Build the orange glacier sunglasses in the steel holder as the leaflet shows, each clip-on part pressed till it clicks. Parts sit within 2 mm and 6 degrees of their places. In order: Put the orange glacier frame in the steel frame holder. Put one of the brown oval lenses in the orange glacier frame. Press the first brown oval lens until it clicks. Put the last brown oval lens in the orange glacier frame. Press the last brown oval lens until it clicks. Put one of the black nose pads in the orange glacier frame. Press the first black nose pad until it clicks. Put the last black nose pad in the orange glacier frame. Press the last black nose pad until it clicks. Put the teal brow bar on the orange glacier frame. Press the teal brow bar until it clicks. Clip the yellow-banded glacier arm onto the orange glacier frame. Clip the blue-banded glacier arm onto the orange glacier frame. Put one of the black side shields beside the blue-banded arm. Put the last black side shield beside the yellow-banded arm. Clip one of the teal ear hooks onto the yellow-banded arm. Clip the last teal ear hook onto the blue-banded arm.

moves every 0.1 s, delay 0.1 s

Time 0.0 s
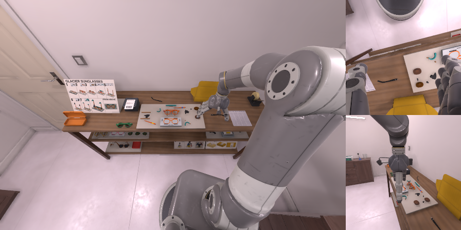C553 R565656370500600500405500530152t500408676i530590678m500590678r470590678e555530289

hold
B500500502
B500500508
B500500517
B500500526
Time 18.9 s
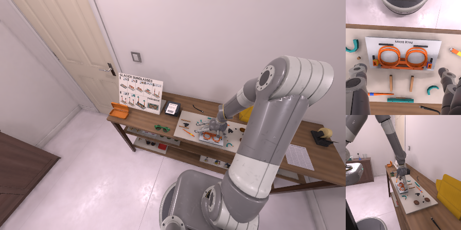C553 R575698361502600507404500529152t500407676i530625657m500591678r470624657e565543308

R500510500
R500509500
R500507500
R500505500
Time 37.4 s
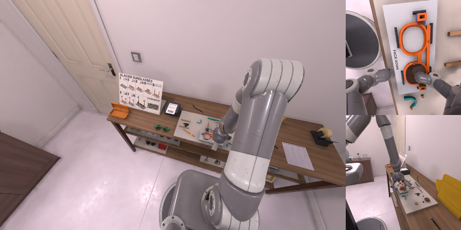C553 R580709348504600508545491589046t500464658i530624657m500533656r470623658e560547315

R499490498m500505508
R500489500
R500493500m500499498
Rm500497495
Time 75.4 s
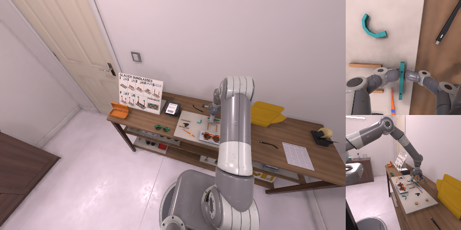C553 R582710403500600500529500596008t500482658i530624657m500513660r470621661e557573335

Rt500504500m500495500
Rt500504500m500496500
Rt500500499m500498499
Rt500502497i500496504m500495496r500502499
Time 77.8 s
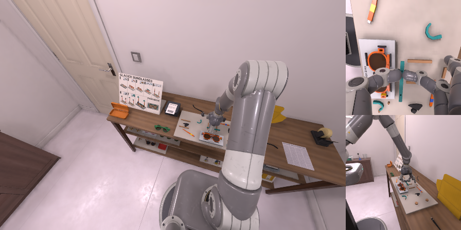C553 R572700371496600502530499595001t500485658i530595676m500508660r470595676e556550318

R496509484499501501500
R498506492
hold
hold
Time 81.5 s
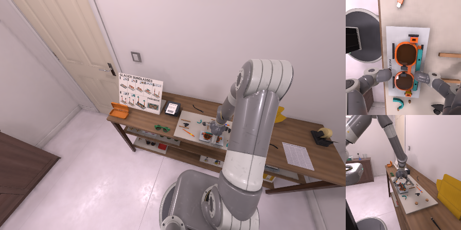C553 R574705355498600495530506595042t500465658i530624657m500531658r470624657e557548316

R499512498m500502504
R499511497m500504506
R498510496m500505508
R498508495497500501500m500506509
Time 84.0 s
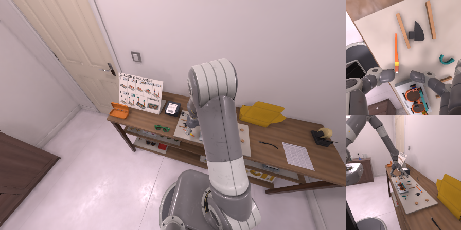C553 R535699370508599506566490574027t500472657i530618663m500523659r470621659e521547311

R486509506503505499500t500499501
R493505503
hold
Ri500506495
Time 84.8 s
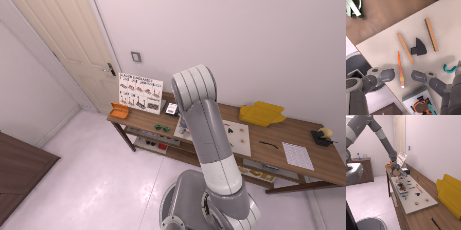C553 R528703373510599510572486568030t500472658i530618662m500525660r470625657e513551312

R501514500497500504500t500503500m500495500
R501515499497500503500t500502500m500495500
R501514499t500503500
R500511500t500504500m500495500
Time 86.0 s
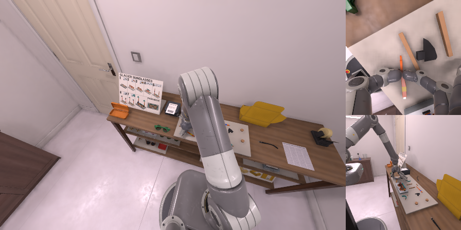C553 R528712372505600505572493569000t500485658i530620661m500508660r470625657e517557320

Rt500503498i500502499m500493496r500497502
Rt500505496i500497502m500489493r500493506
R500498500t500507496i500493505m500489493r500492506
R500494500i500492506m500488493r500492506
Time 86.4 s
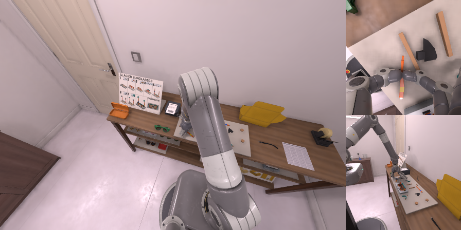C553 R528712372505600505572493569000t500486658i530620661m500507660r470621660e517557320

R501489500i500492506r500492506
R501486500i500492505r500492505
R500485500i500492505r500492505
R500486500i500492505r500492505
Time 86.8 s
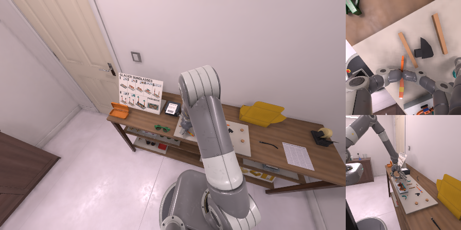C553 R528708372505600505572493569000t500486658i530610668m500507660r470612667e517554318

R500492500i500492505r500492505
Ri500492504r500492505
Ri500495502r500492504
hold
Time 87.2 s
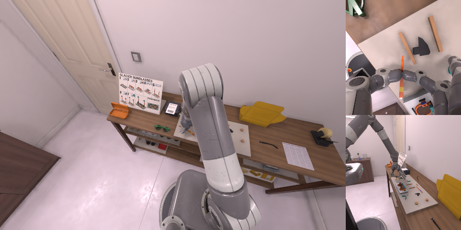C553 R528704372505600505572493569000t500486658i530601674m500507660r470602673e518552315

R501499500500498500500t500510494i500498501m500486491
R503496499498491497500t500514491m500479486
R507493498496484493500t500515491i500498501m500478485r500499500
R510489497494476489500t500515490m500477484
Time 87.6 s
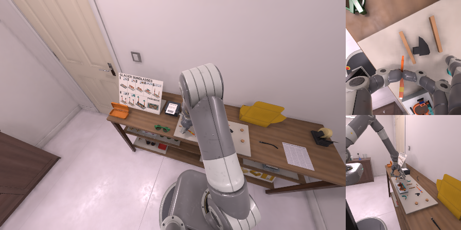C553 R529703372507600504568493573000t500486658i530597675m500507660r470596676e517552315

R513486496492470487500i500498500r500499500
R517484495489468486500
R519484494487467486500
R519484494485467486500e488502495
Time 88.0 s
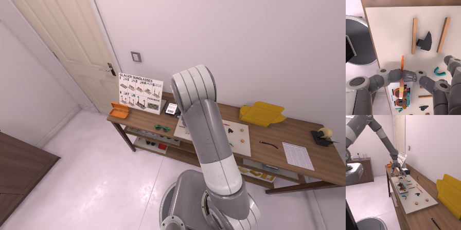C553 R535697370524597499530494595000t500486659i530594676m500507660r470595676e512551312

R520483494483467487500e489503496
R521483494481468487500
R522484494479469487500
R522485494478470488500
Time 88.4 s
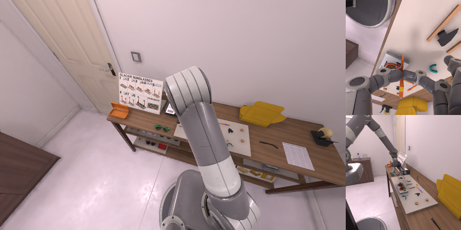C553 R544690367544590493480517597000t500486659i530594676m500507660r470595676e508551310

R521485494476471489500
R522485493475473489500
R522487493474474489500
R522488493472475490500
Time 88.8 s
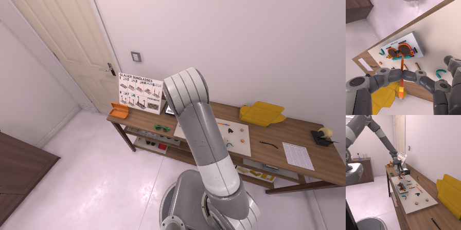C553 R554682365562577487448553567000t500486659i530595676m500507660r470595676e507553311

R522489493470477491500
R522489494469478491500
R522491494469479491500
R522493493468481492500
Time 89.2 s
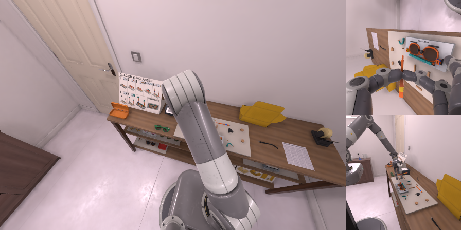C553 R564677361577561482441579514000t500486659i530595676m500507660r470595676e506557314

R522494493466483492500
R522496494465485492500
R522498493465486493500
R521501493464488493500e490526513
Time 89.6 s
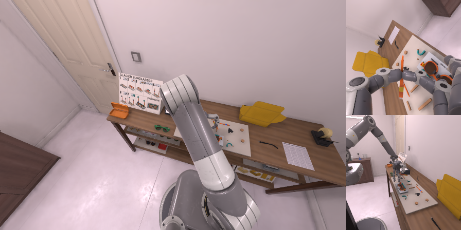C553 R574673359589541478454577457000t500486659i530595676m500507660r470595676e504564319

R521504493463490493500e489531515
R520508494463492494500e491535517
R519512495464494494500
R517517495466496495500
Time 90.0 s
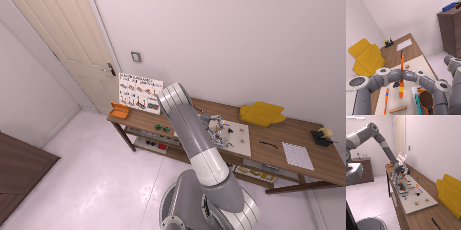C553 R584675356595519476470543415000t500486659i530595676m500507660r470595676e500577325

R514520496471498496500
R509518497479499497500
R505514498487499498500
R503508499494499499500
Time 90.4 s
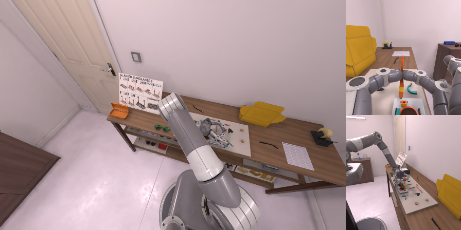C553 R590682354597502475475504403000t500486659i530595676m500507660r470595676e499594332

hold
hold
R500500499500499501500
R499502498500496501500
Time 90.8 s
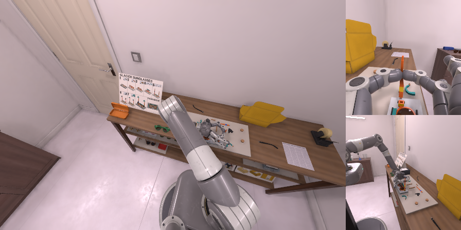C553 R591684354597499475475499403000t500486659i530595676m500507660r470595676e499597333

R499503498500493501500
R499504499500494501500
R500504499t500516489i500500501m500478485r500499501
R501505500
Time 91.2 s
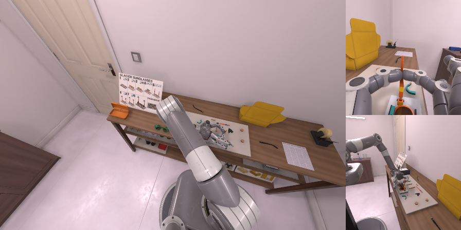C553 R590685353599501483483498401000t500486659i530595676m500507660r470595676e497596331

R501505500
R500504500
R500502500
R500501500
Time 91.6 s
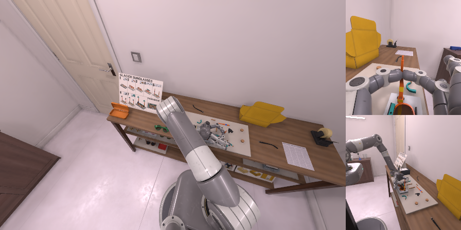C553 R591687353599501483483498401000t500486659i530595676m500507660r470594677e497598332

hold
hold
R500502500
R500504500
R500505500
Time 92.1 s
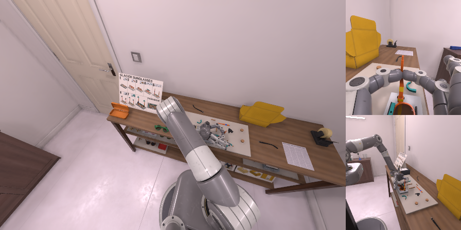C553 R591688353599501483483498401000t500486659i530595677m500507660r470594677e497598332

R500505500
hold
hold
R500502500
R500500500500500500500
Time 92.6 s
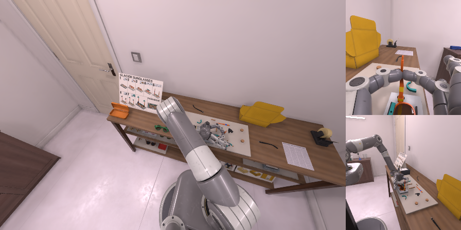C553 R591688353599501483483499401000t500486659i530595677m500507660r470594677e497598332

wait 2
Rt500512492m500483490
Rt500504497m500494497
Rt500499500m500501500
Rt500498500m500502500
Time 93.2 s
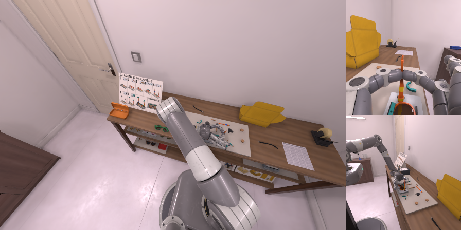C553 R591688353599501483483499401000t500485659i530595677m500507660r470594677e497598332

Rt500496500m500504500
Rt500492500i500511494m500511500r500511494
Rt500485500i500517491m500518500r500517491
Rt500488500i500519489r500517491
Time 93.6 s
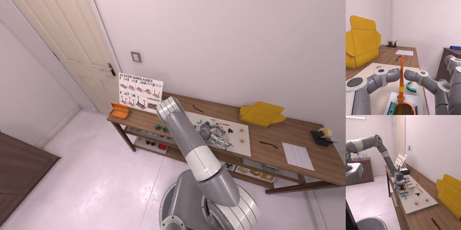C553 R591688353599500483483499401010t500480659i530600674m500513660r470599674e497598332

Rt500492500i500516489r500516489
R500499500t500498500i500512490r500514490
R497499501t500500499i500510492r500511491
R493498502r500507494
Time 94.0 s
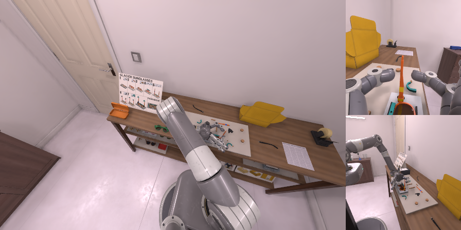C553 R590688353599500483483499401031t500471658i530619661m500526660r470619661e497598332

R488495503i500504497
R486491504501500500500
R491483505507500502500r500501499
R499474505515501504500
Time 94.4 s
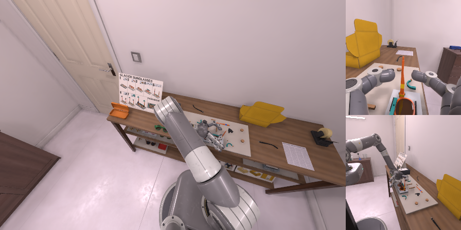C553 R585685355599501483483500401031t500471658i530625657m500526660r470624657e495596330

R504468507524502506500
R505467510531504508500
R505473512535506509500
R506481513537508510500
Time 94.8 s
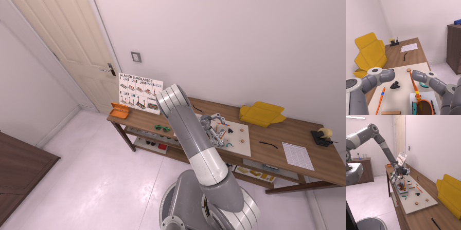C553 R587672359597519483477537410031t500471658i530625657m500526660r470624657e500577325

R507489515537511511500
R507495515536513511500
R507501515535515511500
R507505515534517511500
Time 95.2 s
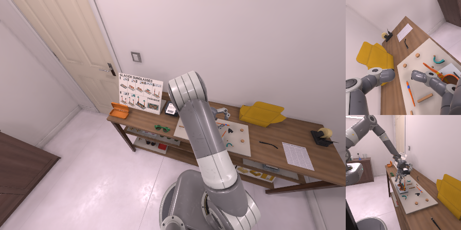C553 R589668365589543484455574449031t500471658i530625657m500526660r470624657e510561320

R507509516533519511500
R508512516532521512500
R508513516531523512500
R508515515529524512500
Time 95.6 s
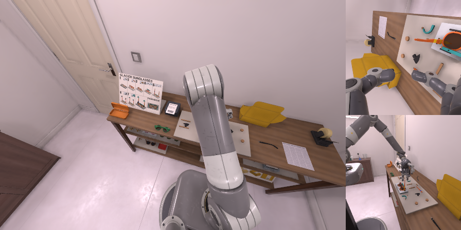C553 R592673372575565486436576507031t500472658i530625657m500526660r470624657e521555319

R507518515527526513500
R507520515526527513500
R509521515524529513500
R508522515522530514500
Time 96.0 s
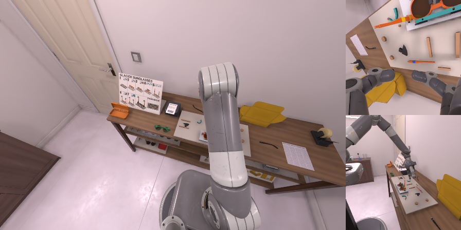C553 R595682379556582489439550562031t500472658i530625657m500526660r470624657e531554322

R508523515520531514500
R508524513518532515500
R508524513516533515500
R508523513514534515500
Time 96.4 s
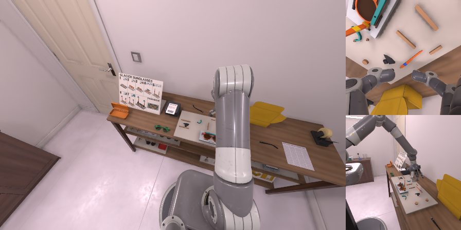C553 R598692386534594493473517595031t500472658i530625657m500526660r470624657e545558326

R506522511511532515500
R505519509509528513500
R504513506506522510500
R502508503503515508500
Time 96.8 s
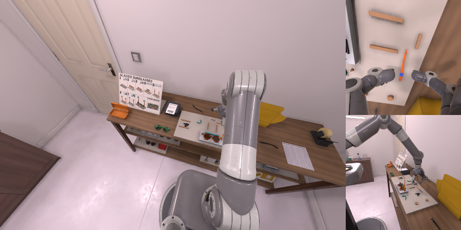C553 R600701391513599497518501598031t500472658i530625657m500526660r470624657e558564329

R500504502502507505500
R500502500501502502500
hold
hold
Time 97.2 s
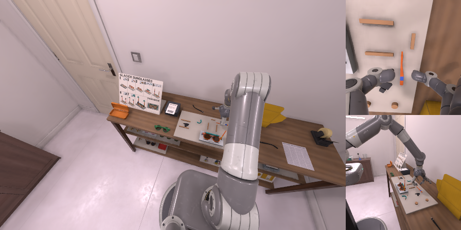C553 R601703392507600498528500596031t500472658i530625657m500526660r470624657e563566330

R500505499t500504501m500495500
R499511499t500505501
R499515499t500505500m500495500
R500515500t500504500m500495500
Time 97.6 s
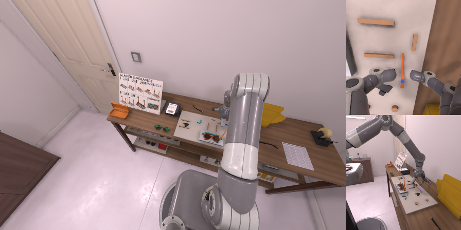C553 R600706392506600498528500596024t500475658i530625657m500522660r470624657e564567331

R500513500m500495500
R500511500t500503500m500495500
R500508500t500504500m500495500
R500505499m500495500
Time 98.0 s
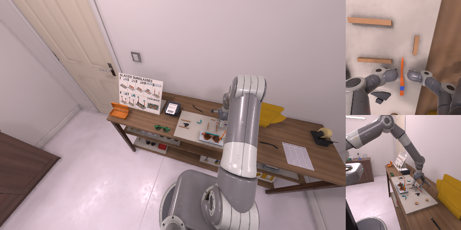C553 R600712392506600498528500596016t500478658i530625657m500517660r470624657e564571333

Rt500504500m500495500
Rt500504499m500495499
Rt500505499m500495500
Rt500505499m500495500
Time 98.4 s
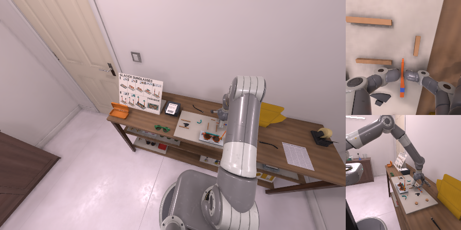C553 R600712392506600498528500596006t500482658i530625657m500511660r470624657e565571333

Rt500505500
Rt500504500
Rt500504500
Rt500501499m500497498r500500501
R500498500t500502498i500497502m500494497r500496504
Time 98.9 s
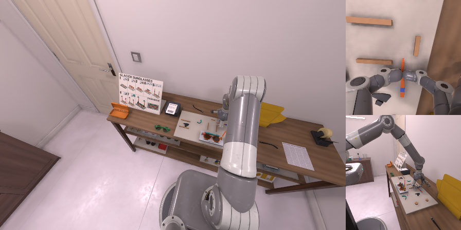C553 R600712392506600498528500596000t500487659i530625657m500508661r470624657e565571333

R500495500i500495504r500493506
R500490500t500503498i500495504m500493497r500494505
R500486500t500504497i500492506m500493496r500496503
R500484501t500505497i500492506m500492496r500499501
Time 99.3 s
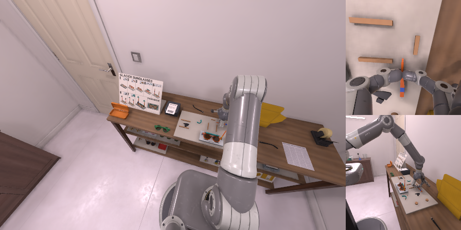C553 R600710391506600498528500596000t500486658i530621660m500507660r470617664e564570332

R500486500t500506497i500492506m500492495r500499500
R500492500i500492505m500491495
Rt500507496i500492505m500490494r500499501
Ri500492505m500489494r500492505
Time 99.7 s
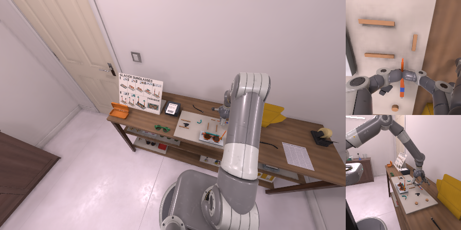C553 R600704392506600498528500596000t500486659i530611667m500507661r470613666e563566330

Ri500492504m500488493r500492505
R500499499500499499500t500508495i500493504r500495503
R497496498498492497500t500509495i500498501m500487492r500497502
R494492497497484493500i500502499m500486491r500497501
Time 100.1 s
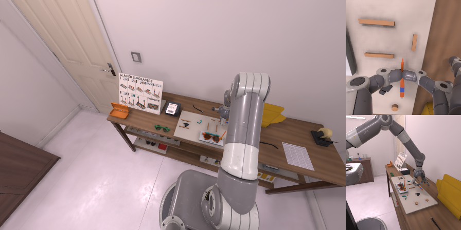C553 R600704391507600498527500596000t500486659i530601673m500507661r470606671e563566330

R489487494494476490500t500510494i500504498m500485491r500498501
R485483492491470488500m500484490
R484480491489467487500
R482480490486466486500t500511493m500483489e458491494
